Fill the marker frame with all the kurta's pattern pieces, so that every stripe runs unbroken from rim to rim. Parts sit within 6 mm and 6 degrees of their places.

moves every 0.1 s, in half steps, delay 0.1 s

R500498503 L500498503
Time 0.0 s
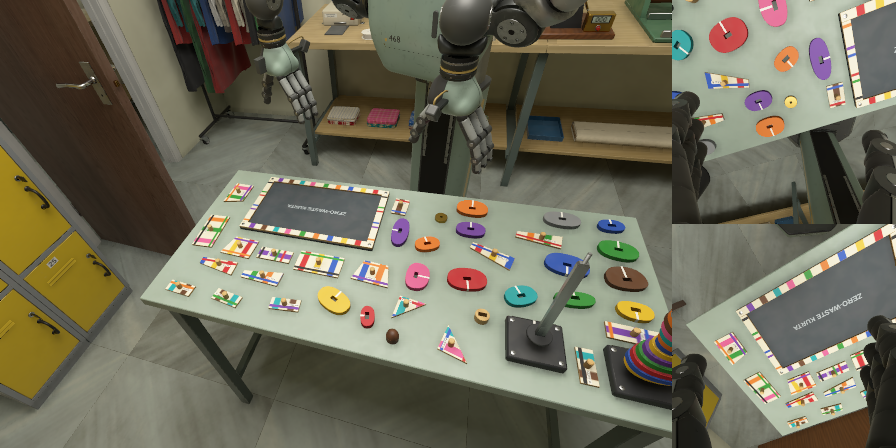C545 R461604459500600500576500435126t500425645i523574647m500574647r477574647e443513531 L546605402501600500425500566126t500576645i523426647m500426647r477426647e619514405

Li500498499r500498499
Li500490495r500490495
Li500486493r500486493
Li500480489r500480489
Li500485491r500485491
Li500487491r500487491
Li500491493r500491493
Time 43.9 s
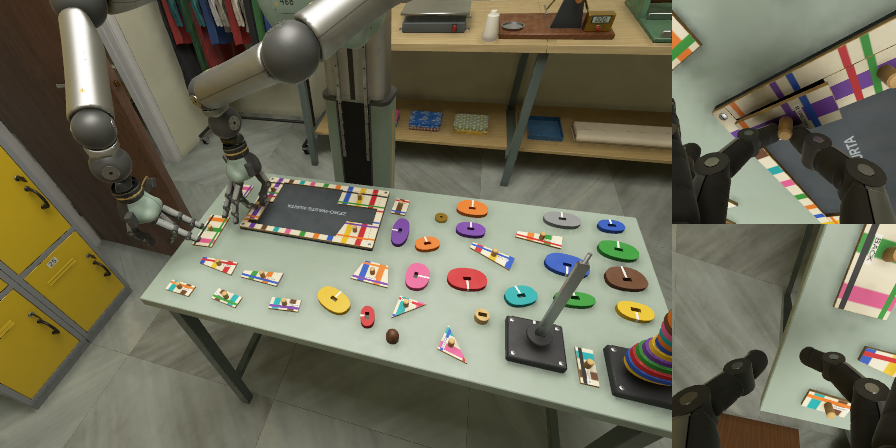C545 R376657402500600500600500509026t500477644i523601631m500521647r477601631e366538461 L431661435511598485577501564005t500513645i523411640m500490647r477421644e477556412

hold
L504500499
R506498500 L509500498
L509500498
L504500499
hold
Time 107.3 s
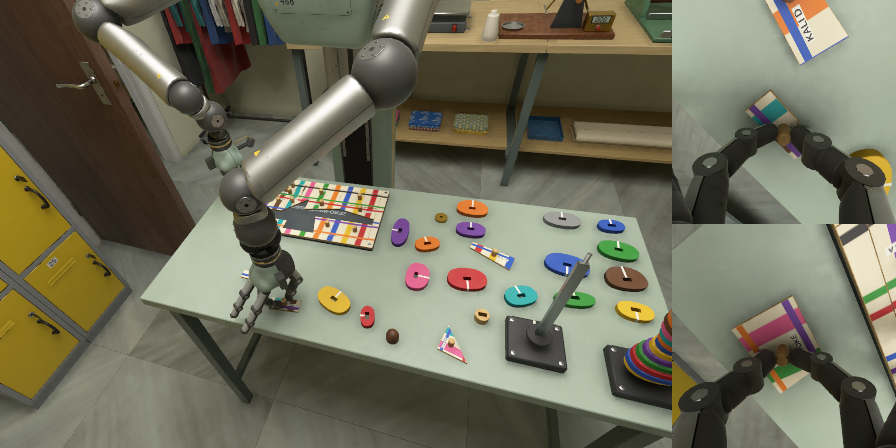C545 R411666460500600500573499431009t500484645i523602629m500511647r477602629e354554488 L456667361500600500582500557008t500514646i523397629m500488648r477400631e514558387

Ri500494505r500494505 Li500506505m500512494r500506505
R501496501t500508497i500494505r500494505 L501496501t500491497i500506505m500513495r500505504
R501482501i500494505r500494505e500484492 L503480503i500506505r500503502
R501466501501498501500i500493505r500493505e495474491 L501464504500504500500i500507505r500503502
R499458499501492501500 L502456511500516500500i500507504m500513494
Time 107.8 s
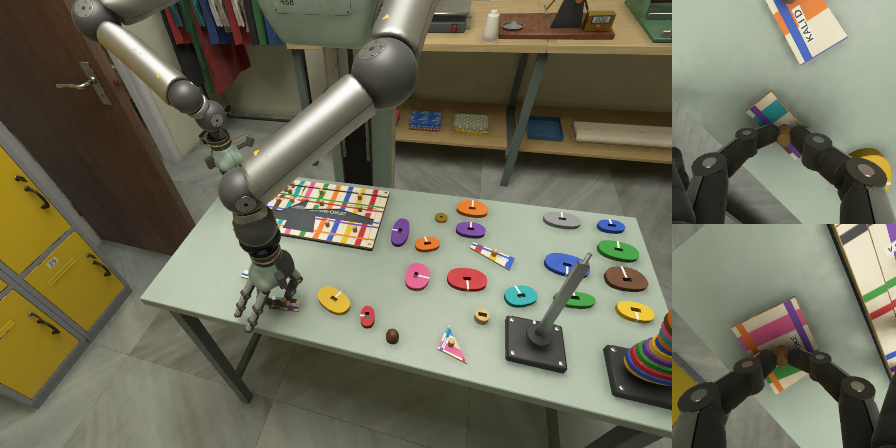C545 R411664460500600499573499431007t500485644i523594636m500510646r477594636e354552487 L456665361500600500582500557006t500513645i523406636m500489647r477409638e515557387

R495460497500486500500 L500460524500528500500i500507504r500503502
R488466492500476500500i500497502r500497502 L496468538500550500500i500507504m500514494
R482480492500466500500i500496502r500496502 L494482553500566500500i500507504e500474494
R479490489500462500500 L491490559500576500500e493478498
R477496489500462500500 L494496562500580500500i500505502e492482500
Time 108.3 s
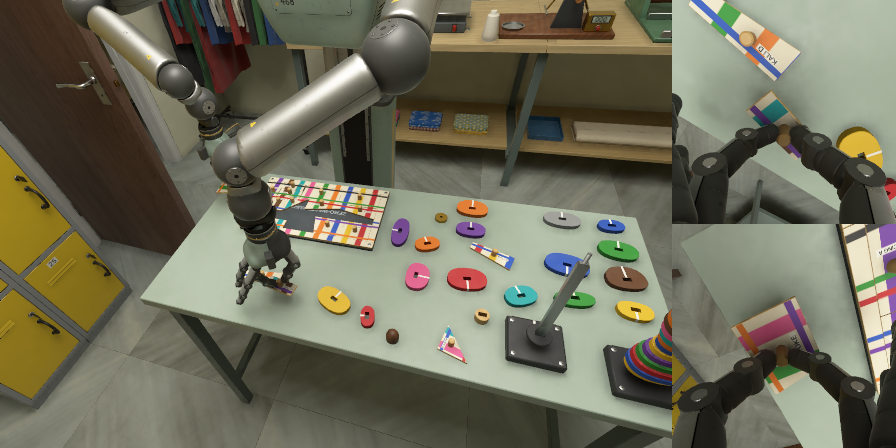C545 R408655458500600500584500446007t500485644i523587641m500510646r477587641e352546489 L455657368500600500597500525006t500513645i523416642m500489647r477412641e518550384

R478498487500462500500i500496502r500496502 L492498563501580501500e487482501
R479500489500460500500 L494498562500578500500i500503501
R479500489500460500500i500496502r500496502 L492498560500578500500
R478500490500462500500 L492500560500578500500
R478498490500462500500 L491498559500578500500
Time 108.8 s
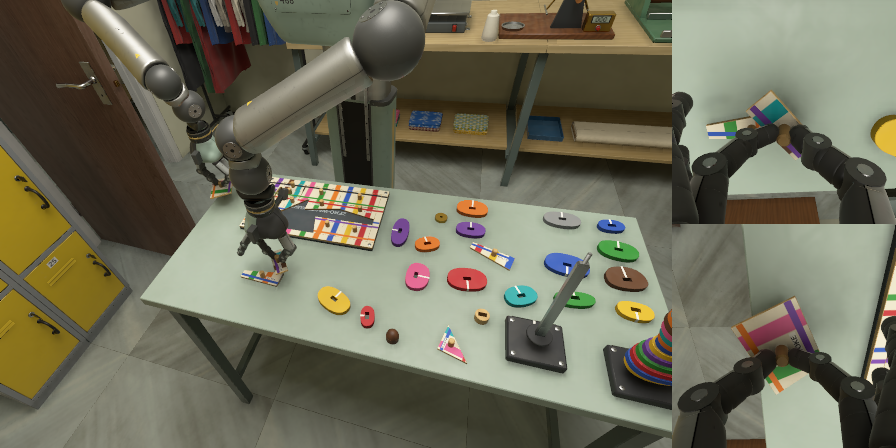C545 R401655455500600500598500480007t500485644i523582644m500510646r477582644e351543492 L452656385500600500588500452006t500513645i523422645m500489647r477413641e515545384

R479498489499460501500i500498501r500497501 L494498562500580500500e467478508
R479498489499460501500 L494498562500580500500
R479496489500462500500 L492496560500578500500
R477496489501460501500e499486496 L492498560500580500500
R477498489501460501500 L492498560500580500500
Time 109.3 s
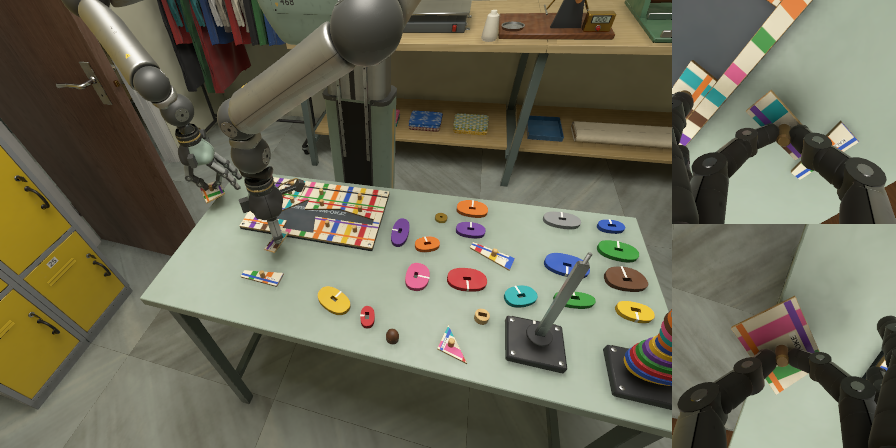C545 R395655451500600500599500517007t500485644i523580645m500510646r477578645e350541494 L450656401500600500532500405006t500513645i523422645m500489647r477413641e508540386

R479498489500462500500e498502507 L492498560500578500500
R479500489500462500500e498512513 L492498560500578500500
R478500490500460500500e498504507 L495498563500580500500
R478498487499460501500 L494498562500580500500
R482498489499464501500 L495500558500574500500e469504519
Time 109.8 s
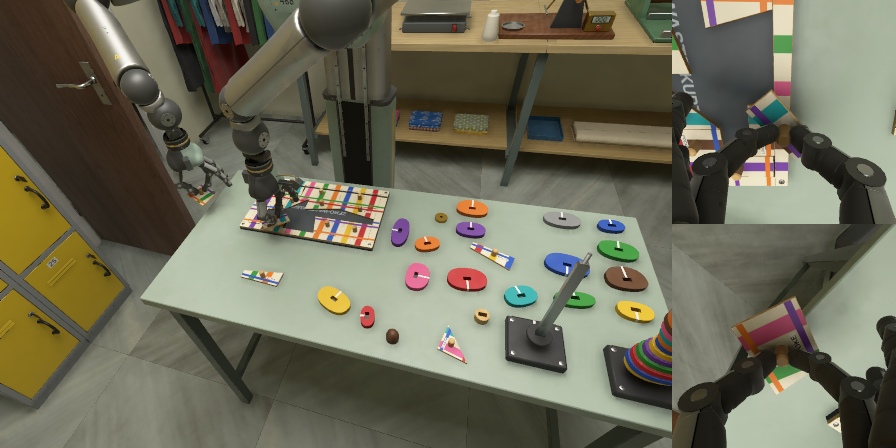C545 R388655448500600500586500552007t500485644i523579645m500510646r477578645e350541495 L447656418500600500458500409006t500513645i523422645m500489647r477413641e497535391

R481498490500466500500 L494498553500570500500e473510518
R485498492500470500500 L496504544500556500500e482518513
R489496494500476500500 L497512532500540500500e491528508
R495498497500486500500 L500524518500522500500
R497498497500492500500 L502530509500510500500e497534505
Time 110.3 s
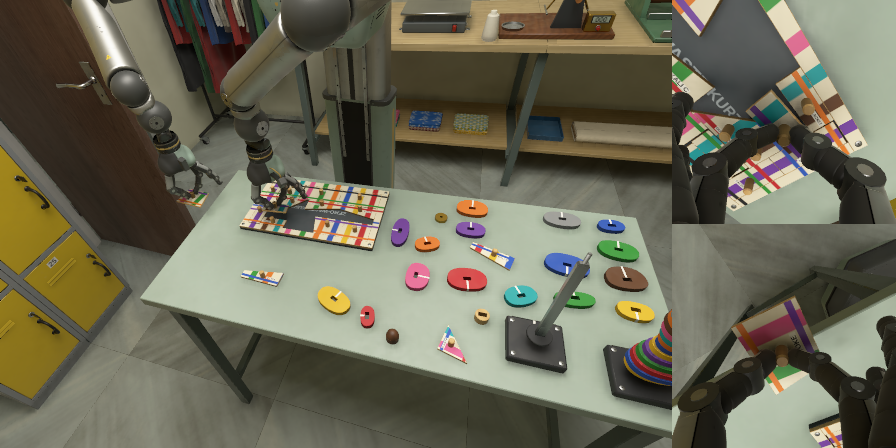C545 R383655446500600500567500575007t500485644i523579645m500510646r477578645e350539495 L445657430500600500415500447006t500513645i523422645m500489647r477413641e491538395

L501520501e501524501
Le506514498
L501498501
hold
hold
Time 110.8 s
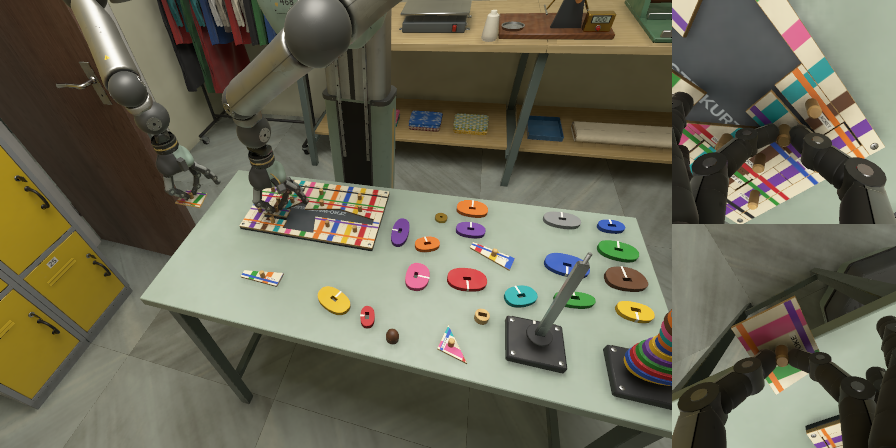C545 R382655445500600500564500577007t500485644i523579645m500510646r477578645e350539495 L445662431500600500413500450006t500513645i523422645m500489647r477413641e491544396

L503502500
L503504500
L503508500
L501510501
L500508500
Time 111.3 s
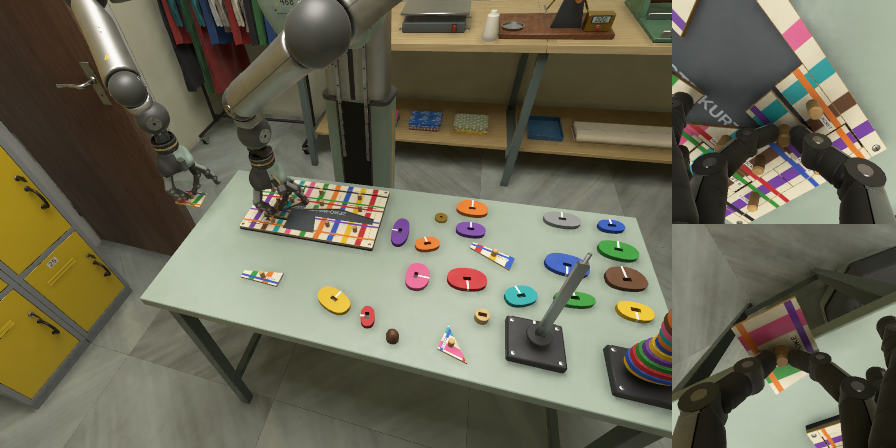C545 R382655445500600500564500577007t500485644i523579645m500510646r477578645e350539495 L445663431500600500413501450006t500513645i523422645m500489647r477413641e491544396

L499506499t500494498m500510496e503514500
L499504499t500498499m500504499e503514500
L500502500t500501500m500499500e503510500
Le499502501
Lt500501500
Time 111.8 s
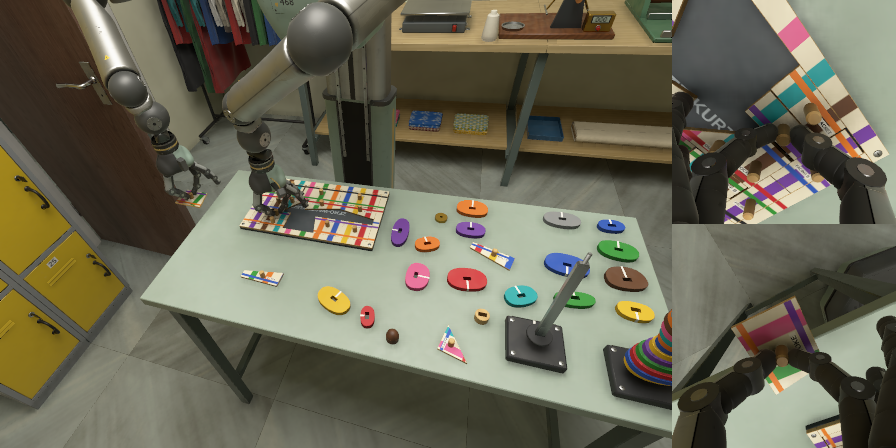C545 R382655445500600500564500577007t500485644i523579645m500510646r477578645e350539495 L444665431500600500413500450008t500514645i523422645m500488647r477413641e491547396

L501500501t500501500m500500499
Lt500503500m500498500
Lt500507500i500492496m500493500r500495497
Lt500508500i500486492m500491500r500492494
Li500486492m500494500r500492494
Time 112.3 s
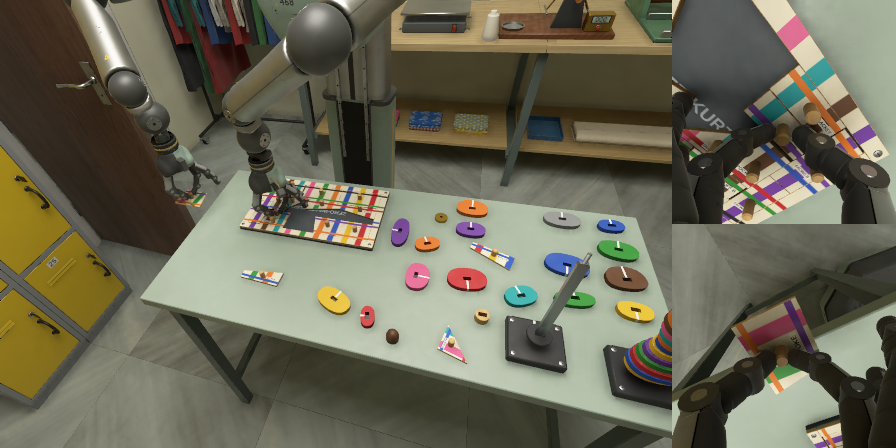C545 R382655445500600500564500577007t500485644i523579645m500510646r477578645e350539495 L444665431500600500413500450015t500517645i523421644m500484647r477412641e491547396

Li500487492r500492494
L503496500i500490493r500492493
R510498499 L504480499i500491493r500494495
R523498496 L509466498500496500500i500494495r500497497
R537498491 L527466494500488500500r500496496
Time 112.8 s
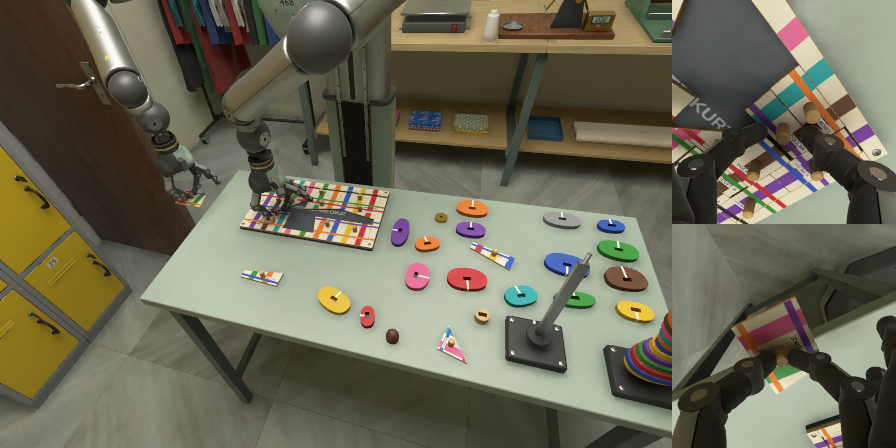C545 R383655445500600500564500577007t500485644i523579645m500510646r477578645e350539495 L444663431500600500413500450026t500523645i523402633m500479647r477401633e491546396

R552498486 L547474487501476501500
R563498484 L579486475501460501500i500499499r500497498
R569498481 L607496464500446500500
R572498479e526506436 L623500460500438500500r500496496
R573498480 L626500460500436500500r500498498
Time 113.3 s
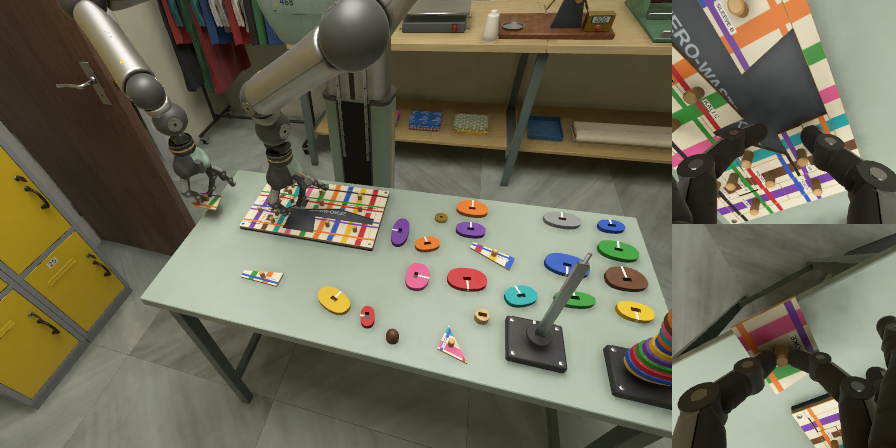C545 R396655441500600500564500577007t500485644i523579645m500510646r477578645e353542484 L460658425500600500431500427027t500523645i523398629m500479647r477400631e507543386

R572498481 L624500462500436500500e626496470
R570498483 L623500460500436500500e630490481
R568498483 L623498460500436500500e652508496
R571498480 L626500460501436499500e667514510
R571498480 L626500460501436499500e664510528
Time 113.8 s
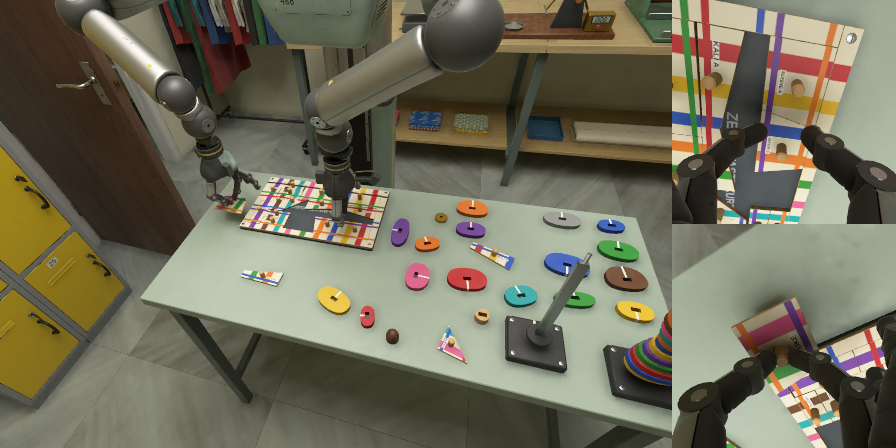C545 R416655435500600500564500577007t500485644i523579645m500510646r477578645e362544468 L494658414499600500486500401027t500523645i523398629m500479647r477398629e545544380

R572498481 L627500459499436499500e667510546
R571498480 L626498460499436499500e654500561
R569498481 L626498460500436500500e636484572
R568500483499498501500 L623498460500436500500
R569500481 L621500462500436500500e612492590
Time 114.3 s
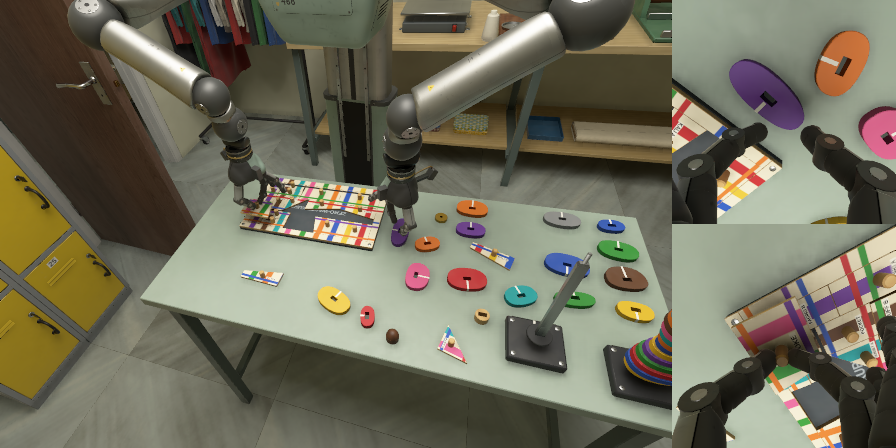C545 R435655430500600500564500577007t500485644i523579645m500510646r477578645e375548453 L527658403500600501545501411027t500523645i523398629m500479647r477398629e588544393

R568498480500500500500 L623498460499434499500
R568498483 L623498463499436499500
R565500482 L615498464500438500500
R560500484 L610498467500442500500
R547504487 L589498471499452499500
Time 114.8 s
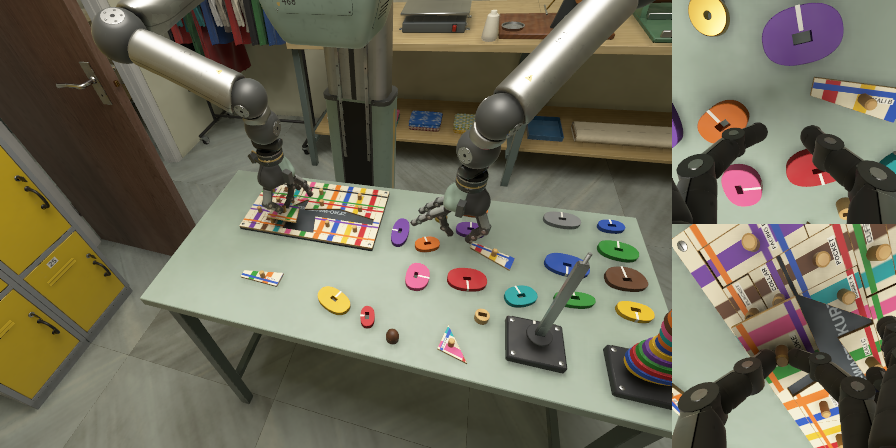C545 R454655424500600500564500577007t500485644i523579645m500510646r477578645e390551442 L560658392499600501588501452027t500523645i523398629m500479647r477397629e613540417

R533510492 L571498477499462499500
R516522497 L545506487499476499500
R506530500 L526512493500486500500
R501520501 L510510499
L501502501
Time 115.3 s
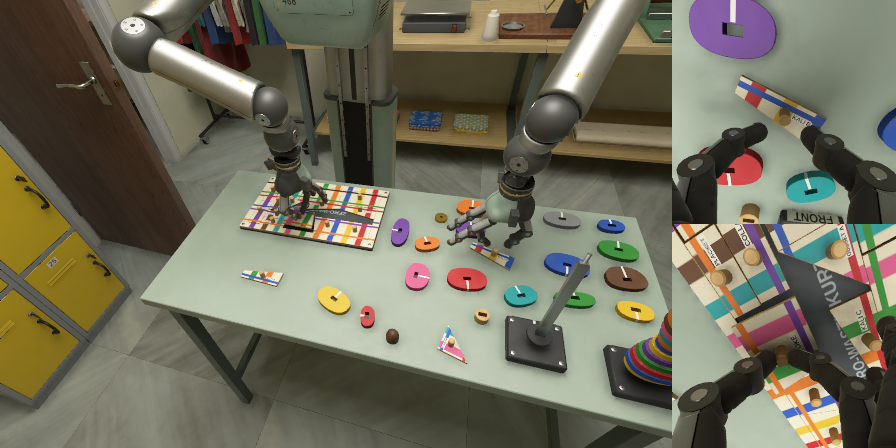C545 R462659422500600500564500577007t500485644i523579645m500510646r477578645e398556439 L577659387500600500598500481027t500523645i523398629m500479647r477397629e618539425

hold
hold
hold
hold
R496500504 L494496502
hold
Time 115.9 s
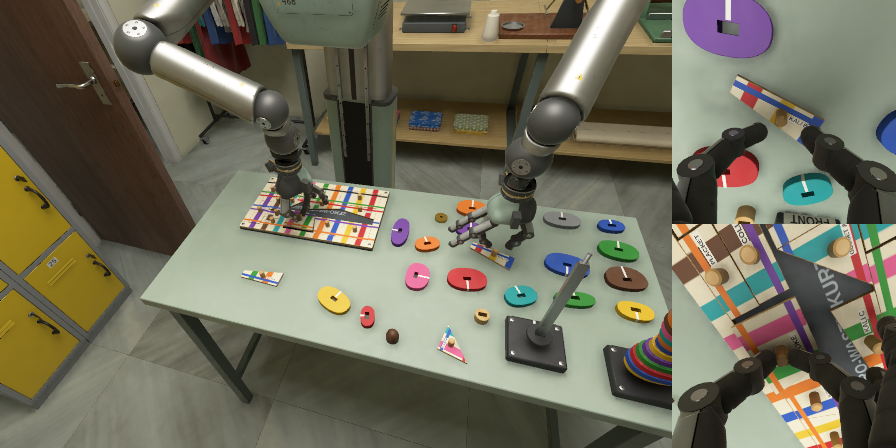C545 R462661422500600500564500577007t500485644i523579645m500510646r477578645e399556439 L578660386499600500598501482027t500523645i523398629m500479647r477397629e618539425

hold
hold
R499498501503498497500 L497512503t500496500m500504500
R497500500504494496500 L497526503t500494500m500506500
R497502500 L498528504m500506500
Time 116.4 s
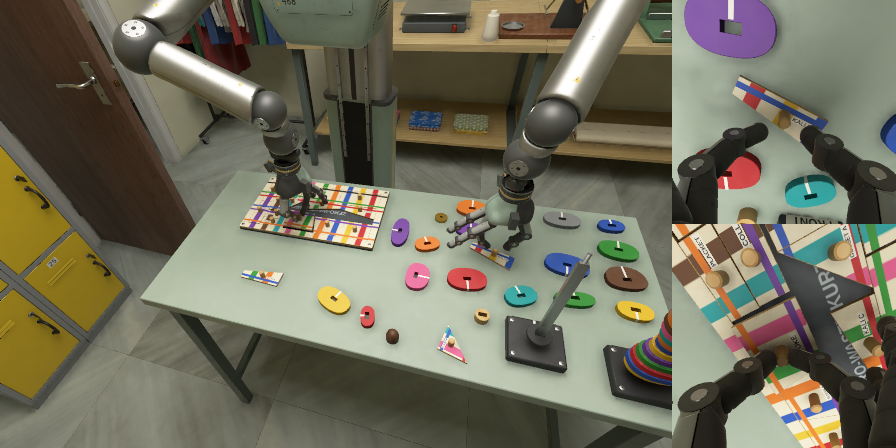C545 R462661422501600502563498578007t500485644i523579645m500510646r477578645e398556439 L577662386499600500598501482024t500522645i523398629m500480647r477397629e618539424

R497504503501498499500 L500522503t500494500m500506500
R498506504 L500512503t500494500m500506500
R500508503 Lt500494500m500506500
R499508501e506500498 Lt500494500m500506500
R499506499t500506498i500499500m500491497 Lt500498499m500504498
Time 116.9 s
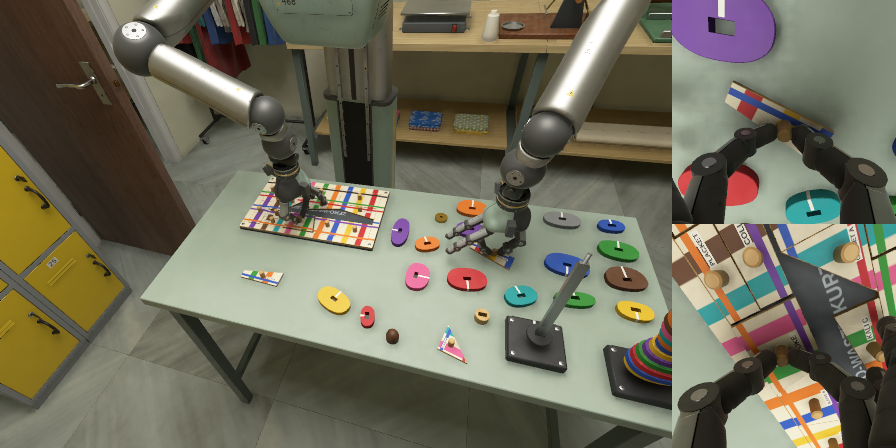C545 R462663422502600503561496579007t500485644i523579645m500510646r477578645e398557439 L577666386499600500598501482009t500514646i523398629m500488648r477397629e616540421

R499504499t500502499m500497499 Lt500495497i500503503m500509495r500503503
R499504499t500499500i500501500m500500499 Lt500492496i500506505m500514493r500506505
Ri500501500m500500499 Li500506505r500506505
R499500501t500498500m500500499 Lt500491496i500506505r500506505
Rt500498500 Li500506505r500506505
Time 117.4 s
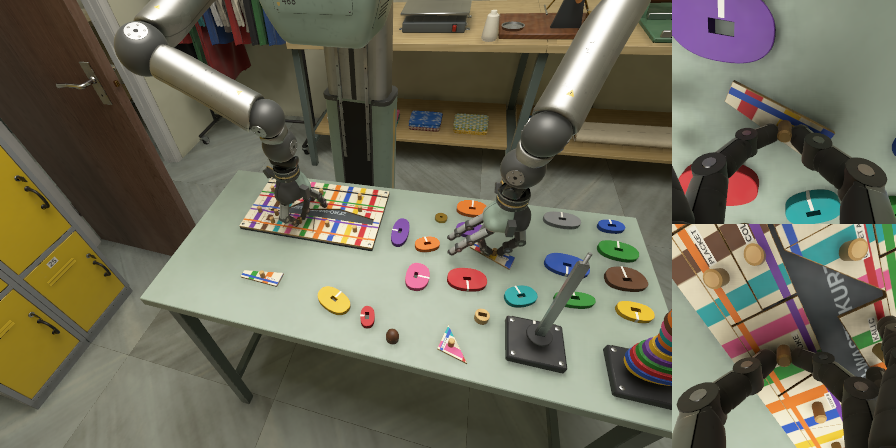C545 R462664421502600503561496579010t500485644i523580645m500513647r477578645e398557439 L577666386499600500598501482007t500513645i523403634m500489647r477403634e616540421

Rt500496500m500502500 Lt500492497i500507505r500507505
Rt500493500i500507496m500508500r500508496 Li500507505m500514494r500506504
Ri500513492m500510500r500514492
Rt500496501i500517489m500507500r500514492 Li500505503r500505503
R500496503i500513491m500503500r500513491 L500496503i500503502r500505503
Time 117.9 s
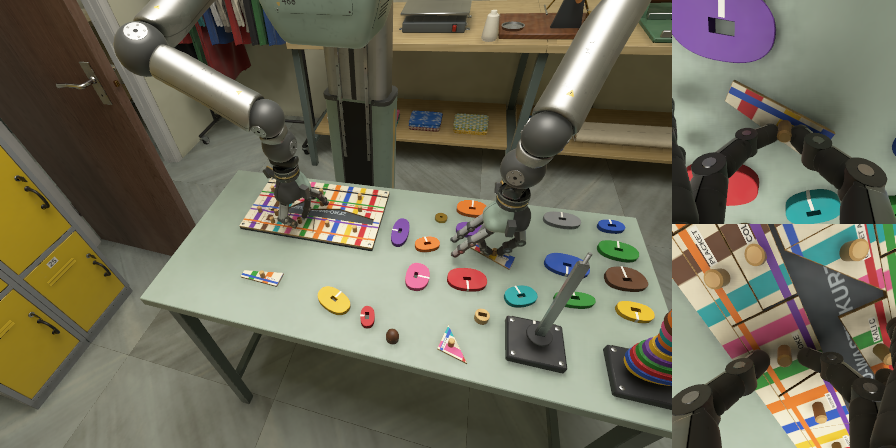C545 R462664421502600503561496579024t500478644i523588640m500520646r477587640e398557439 L577666386499600500598501482006t500513645i523411640m500489647r477411640e616540421

R500480503i500511492r500511492 L497480503
R499466501m500499500r500509494 L494464505499504499500i500502501r500504502
R495466494499502499500i500504496r500506496 L482456510499516499500i500501500
R492476488r500503497 L469458517500530500500r500503501
R486488475500502500500i500501499 L448468525500552500500i500502501r500503501
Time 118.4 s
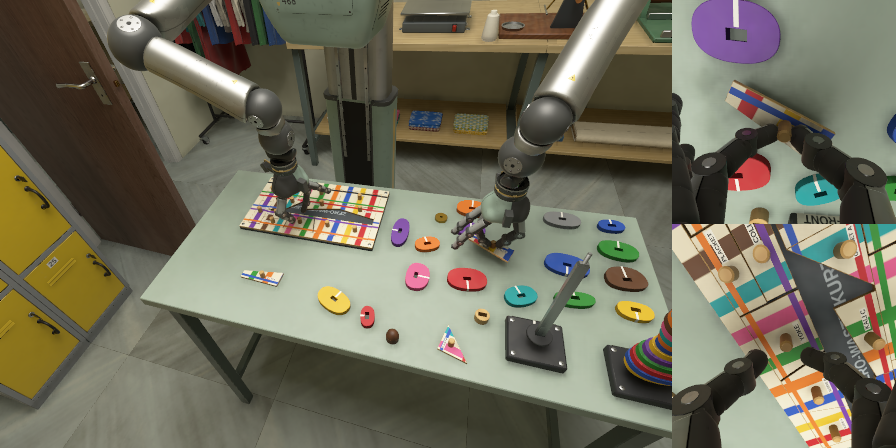C545 R461658420503600502562496579026t500477645i523601631m500521646r477602630e397554439 L574659388500600500597500474006t500513645i523415642m500489647r477417643e618539424

R482496465499504501500r500501499 L427482535501572499500i500504502r500503501
R480498462499504501500i500503498r500504496 L417492539501580499500r500504502
R478498461499504501500i500504497r500504496 L413496540500584500500e463512447
R478498461499504501500i500502498r500504496 L416498540500584500500i500503501r500502501e458508441
R480498459499504501500r500502498 L414498542500584500500e449508433
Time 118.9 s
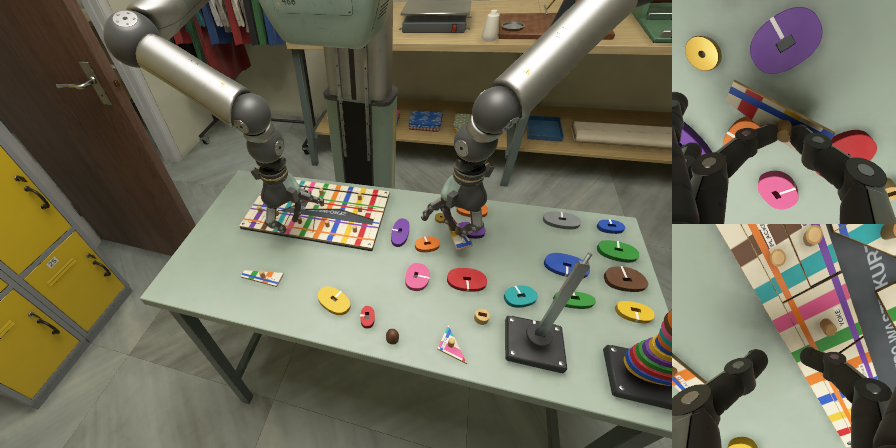C545 R456657410502600502564497576026t500477645i523602630m500521646r477600632e396552439 L554656397500600500557500418006t500513645i523419644m500489647r477422645e613540417

R480498459499504501500i500501499 L414498542500584500500e440514433
R480498462500504500500 L416498540500584500500i500502501e431520435
R478498461499504501500 L414498542500584500500e422518433
R478500461499504501500 L414498542500584500500e413516433
R480498459499504501500 L413498543500584500500e400520436
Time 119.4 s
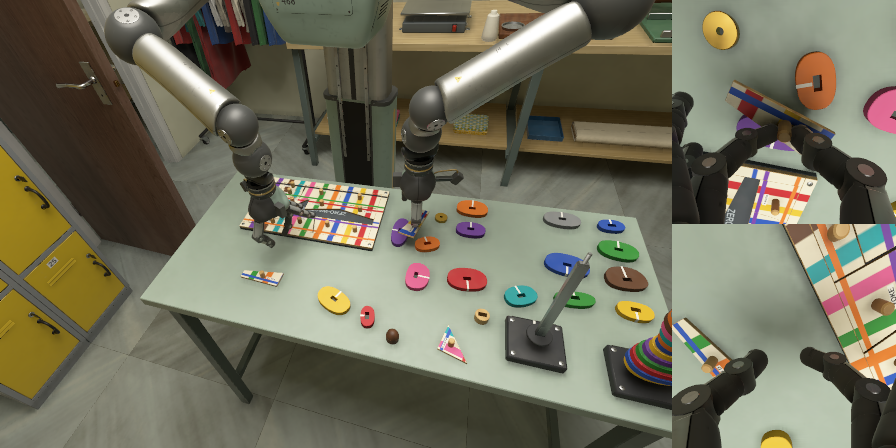C545 R451657398501600501567498574026t500477645i523601631m500521646r477599632e398551437 L531656408500600500480500402006t500513645i523422645m500489647r477423645e596544399

R480498462497504500500 L414498542500582500500e396518443
R480498462497504500500r500503498 L414498542501582501500e392514451
R480498462499504501500 L416498540500584500500
R481498463499504501500r500504496 L419498538500580500500
R482498465499504501500r500502498 L424498538500574500500
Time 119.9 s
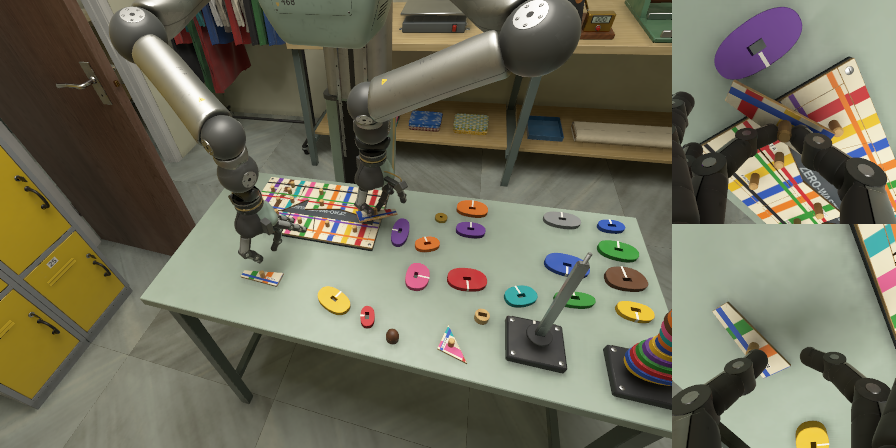C545 R445658387500600501570499571026t500477645i523601631m500521646r477601631e402550436 L508656418500600500416500445006t500513645i523423645m500489647r477423645e566549384

R485498471499504501500 L439504533500560500500
R489498478 L456512523500542500500
R491506487 L475522514500524500500
R496514493 L490528506499512501500
R499510499 L498518504
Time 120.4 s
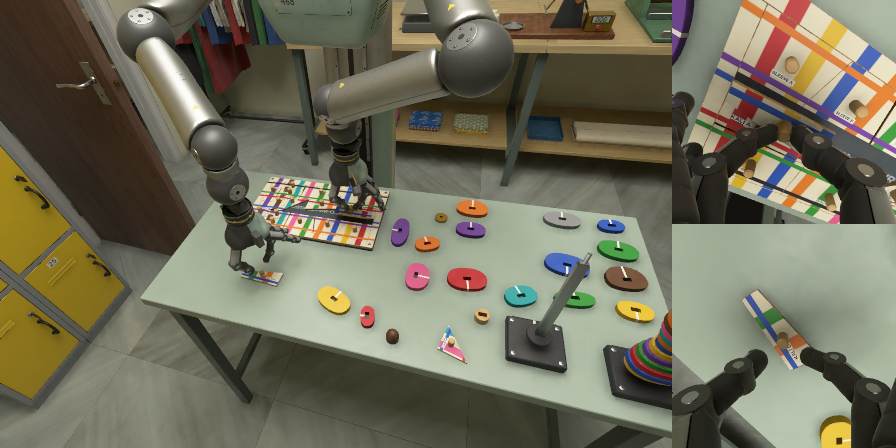C545 R442659380500600500572500570026t500477645i523601631m500521646r477602629e406551434 L496660424500600500401500485006t500513645i523423645m500489647r477423645e545553381

L500506503
hold
hold
hold
hold
hold
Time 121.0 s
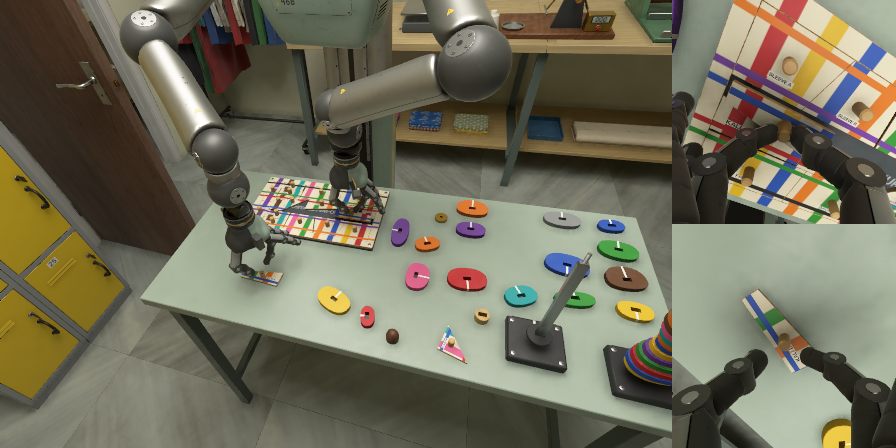C545 R442660380500600500572500570026t500477645i523601631m500521646r477602629e407552434 L496661424500600500401500486006t500513645i523423645m500489647r477423645e545555382

L501498501
hold
hold
hold
R500512503500502500500t500504500m500497500 L498502504
R500524503t500506500m500495500 L498506504
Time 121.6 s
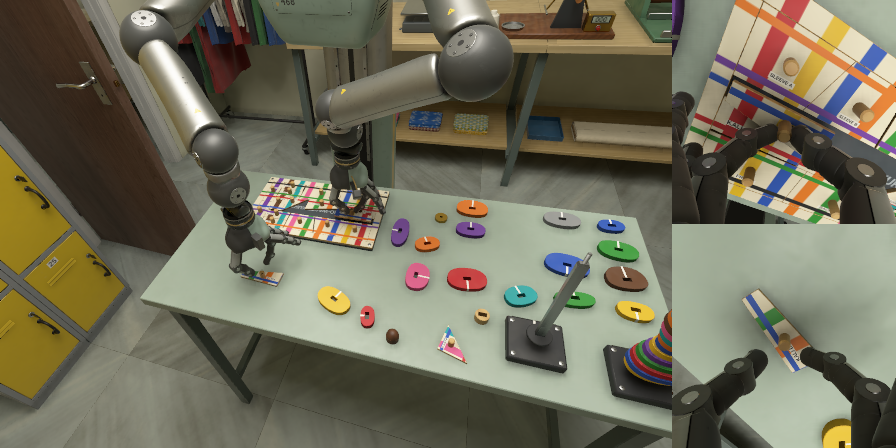C545 R442660380500600500572500570026t500477645i523601631m500521646r477602629e407552434 L496661424500600500401500486006t500513645i523423645m500489647r477423645e546555382

R501526504 L500508503
R500520503t500506500m500495500 L501508501
R500512503t500506500m500495500 L504508502
R500504503t500506500m500495500 L508508500t500494498m500510496e506498500
Rt500506500m500495500 Lt500498499m500503499
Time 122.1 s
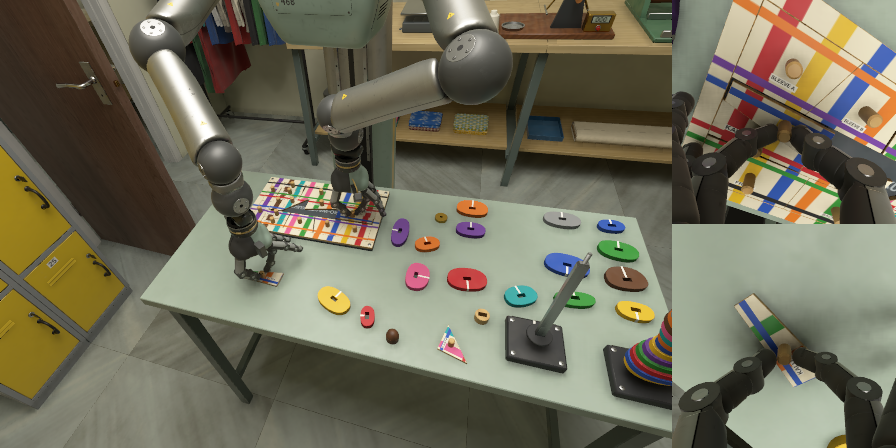C545 R442666380500600500572500569011t500485645i523601631m500514647r477602629e409555434 L497664424500600500401500486007t500513645i523423645m500489647r477423645e546557382

R500500503t500502499m500498499 L503502500t500501500m500499500
Rt500504498i500500499m500493497r500498502
Rt500507496i500497503m500488494r500494505 Lm500499500
Rt500508496i500494505m500487494 Lt500500499m500499500
Rt500508496i500493505m500487495r500494505 Lt500502500m500497500
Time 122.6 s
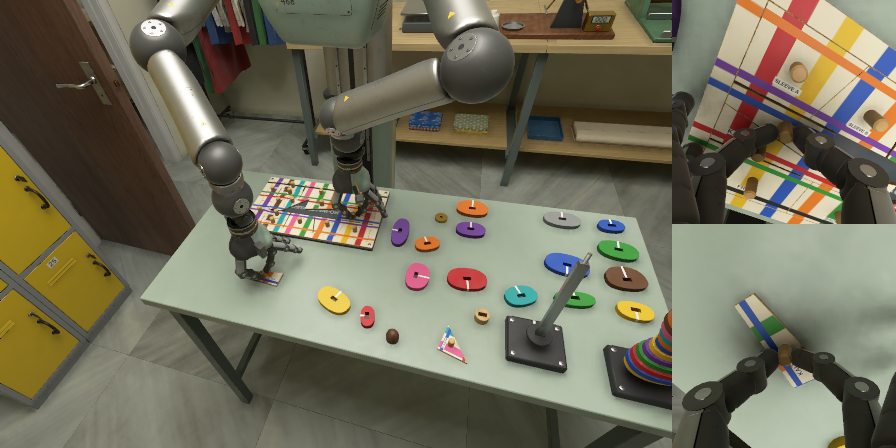C545 R442666380500600500572500569007t500487645i523598633m500512646r477599632e410556434 L497665424500600500401500486010t500516645i523423645m500488647r477423645e546556382

Rt500508497i500493505r500494505 Lt500507500i500492496m500493500r500492496
Ri500494504r500493505 Lt500509500i500486492m500492500r500485492
Ri500493504r500493505 Lt500507500i500486492r500481488
Ri500493504 Lt500503500i500487491r500487491
R500494503i500493504r500495503 L499496501i500488492r500489492
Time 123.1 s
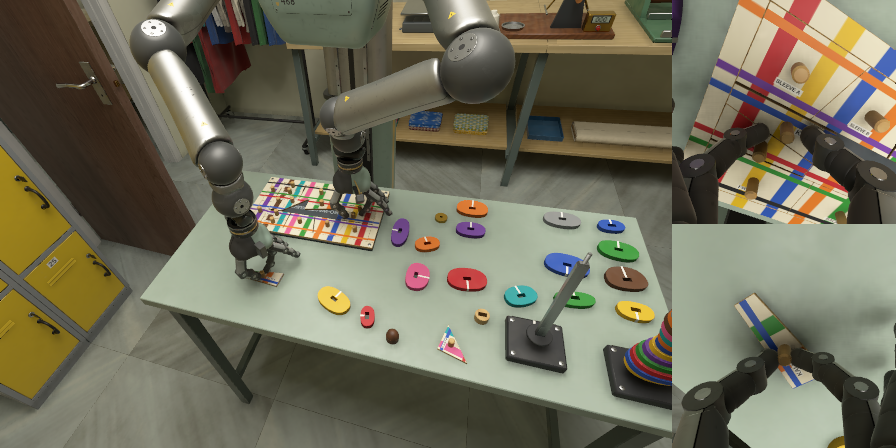C545 R442666380500600500572500569007t500487645i523588640m500512646r477590639e410556434 L498665424500600500401500486026t500524645i523409638m500480647r477407637e547556382

R501480504i500494503 L499482501500498500500t500499500i500490493r500493494
R501466507 L502466496
R508458515i500496502r500497502 L511464479500492500500i500497498r500499499
R517458528i500496502 L521474460500482500500r500496496
R530470546500498500500e479480503 L535486428500472500500r500496496
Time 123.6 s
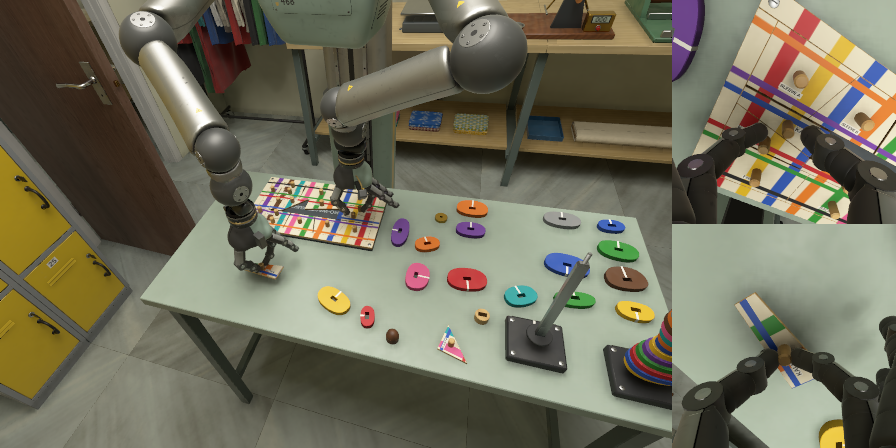C545 R443659382500600500572500569007t500487645i523580644m500512646r477585642e406552434 L499659420500600500402500481026t500523645i523399630m500479647r477401632e549552381

R539480559r500500499e483488505 L550496399500462500500
R543492566500498500500e488502505 L558500384500456500500r500496496
R547496568501496499500r500500499e491504505 L559500383500456500500r500496496
R544500571r500496502 L558498384500456500500
R543498569500498500500r500494503 L555496384500456500500
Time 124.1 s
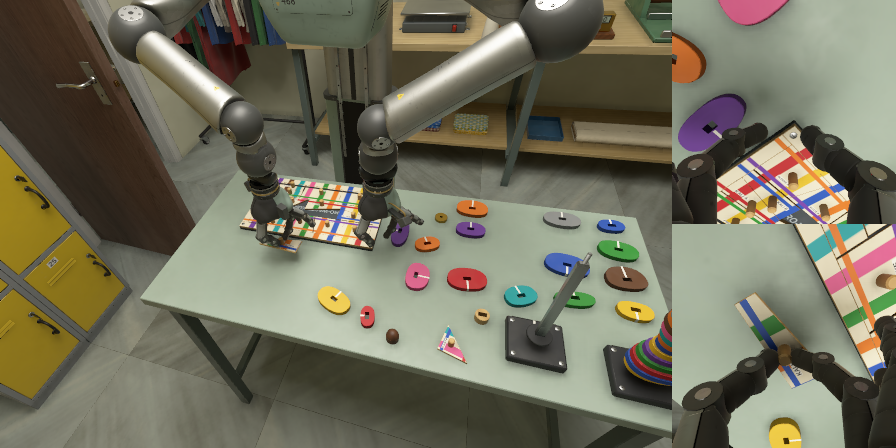C545 R455655398500600500570500571007t500487645i523578645m500512646r477583642e401550436 L513658392500600501415500447026t500523645i523398629m500479647r477401632e572545385

R546500569500498500500 L555498384500456500500
R546500566501496499500 L556500383499456499500
R546498569 L556498380499456499500e504492502
R544498568500496500500 L556498386499456499500r500496496e490496495
R543498566e526502490 L554498390499456499500e479502492
